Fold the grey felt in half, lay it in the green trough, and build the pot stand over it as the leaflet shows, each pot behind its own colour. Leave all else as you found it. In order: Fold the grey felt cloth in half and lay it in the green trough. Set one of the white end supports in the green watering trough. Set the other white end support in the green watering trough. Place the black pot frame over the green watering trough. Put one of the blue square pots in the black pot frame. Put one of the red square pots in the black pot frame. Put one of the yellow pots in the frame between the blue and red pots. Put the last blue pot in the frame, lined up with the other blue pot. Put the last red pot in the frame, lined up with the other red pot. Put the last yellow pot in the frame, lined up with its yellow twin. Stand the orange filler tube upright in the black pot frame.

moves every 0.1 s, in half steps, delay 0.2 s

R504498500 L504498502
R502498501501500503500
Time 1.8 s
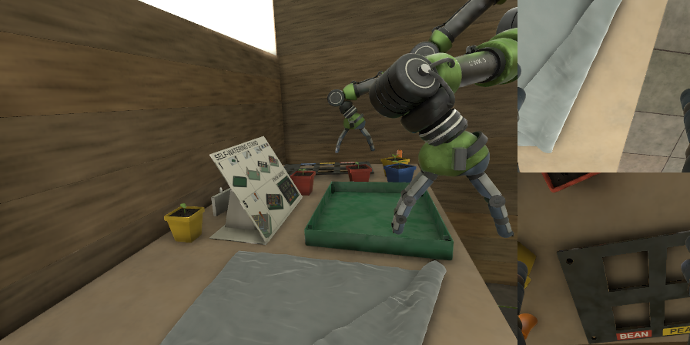C513 R601553566500600500406500534126t500425646i512574647m488574647e662467545 L572553360500600500594500467126t500575645i512426647m488426647e635476396

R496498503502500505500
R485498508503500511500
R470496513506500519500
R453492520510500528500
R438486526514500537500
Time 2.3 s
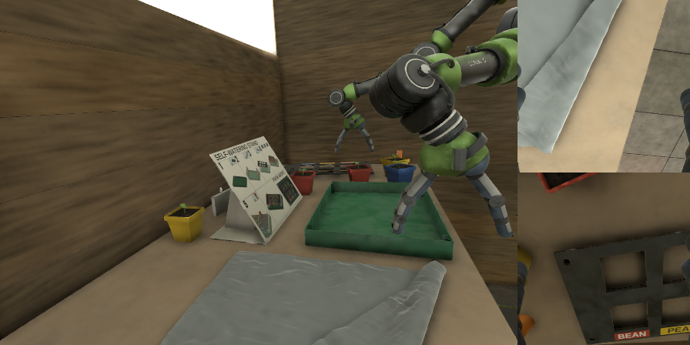C513 R600554566498600501406498534126t500425646i512574647m488574647e662468544 L573554360500600500594500467126t500575645i512426647m488426647e635476396

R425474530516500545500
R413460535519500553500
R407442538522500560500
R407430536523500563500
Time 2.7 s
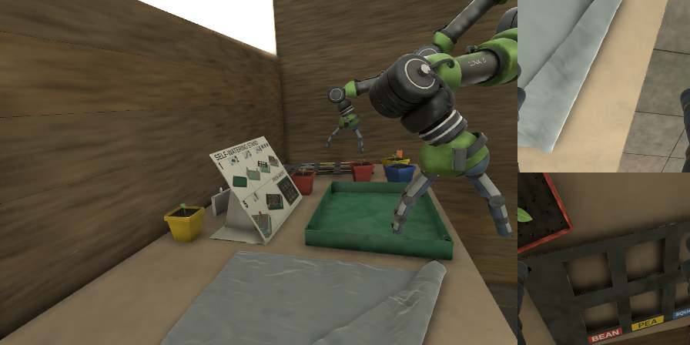C513 R590552570479597508408477533126t500425646i512574647m488574647e664470544 L573554360500600500594500467126t500575645i512426647m488426647e635476396

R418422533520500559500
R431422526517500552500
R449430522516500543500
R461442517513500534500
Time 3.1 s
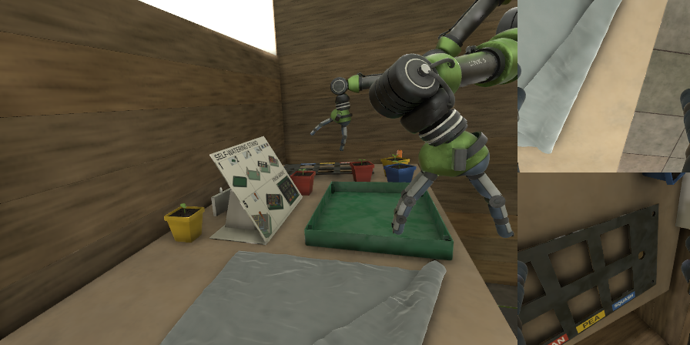C513 R572541576447583519422444528126t500425646i512574647m488574647e670475542 L573554360500600500594500467126t500575645i512426647m488426647e635476396

R475456512509500525500
R485470508505500516500
R493482505503500511500
hold
